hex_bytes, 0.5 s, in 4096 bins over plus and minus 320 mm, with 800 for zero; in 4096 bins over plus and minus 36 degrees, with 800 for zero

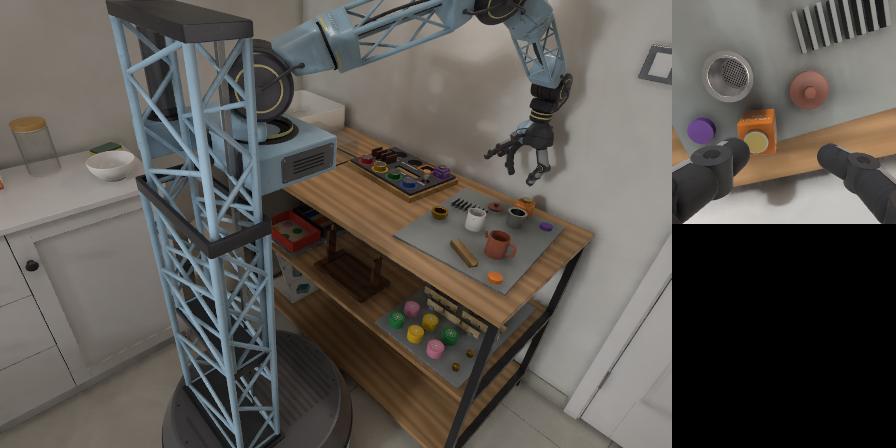R 620 564 1186, -1 100 0, -44 -1 90, 53, tips 0 -39 176, 30 124 157, 0 37 178, -30 125 157. Base. Camera 1499, 3 55 83, 100 -5 0

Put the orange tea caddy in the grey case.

78A76290B7FE8016A8A67800800800800800800800800800800800800800800800
